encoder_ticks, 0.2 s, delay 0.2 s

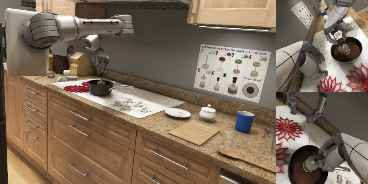R joints 101 13 -84 88 -119 71 -96, 522 219 156, 0 0 -100, 94 34 0, 19, tips 16 32 134, 26 67 135, 7 67 135, -11 47 60. L joints 43 98 -43 128 97 -45 -2, 532 366 207, 0 0 -100, -70 71 0, 32, tips 15 -27 134, 25 -75 135, 7 -75 135, -12 -75 132. Torso joints 813. Base. Camera -51 -1194 424, 51 82 -25, 86 -50 10
3192,2191,1098,3052,698,2861,957,19,16,32,134,26,67,135,7,67,135,-11,47,60,2533,3158,1555,3505,3154,1537,2027,32,15,-27,134,25,-75,135,7,-75,135,-12,-75,132,813,0,0,2048

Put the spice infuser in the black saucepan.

3172,2177,1078,3048,671,2848,974,4,16,59,124,24,53,130,6,54,129,-11,47,60,2533,3158,1555,3505,3154,1537,2027,32,14,-27,134,25,-75,135,7,-75,135,-12,-75,132,813,0,0,2048
